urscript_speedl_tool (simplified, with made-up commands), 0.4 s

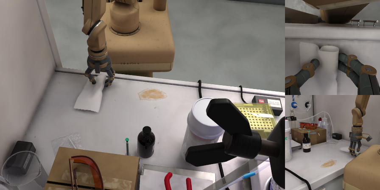R -122 722 657, 1 100 0, 100 -1 -5, 30, tips 0 -29 122, 10 15 123, -10 15 123. Camera 1638, 2 77 64, 100 -2 0

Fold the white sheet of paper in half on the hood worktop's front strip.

speedl(in_tool([0.000, 0.003, -0.001, 0.05, 0.01, 0.00]), a=5)
rq_move(192)
set_thumb([0.000, 0.000, 0.000])
set_index([0.000, 0.000, 0.000])
set_middle([0.000, 0.000, 0.000])
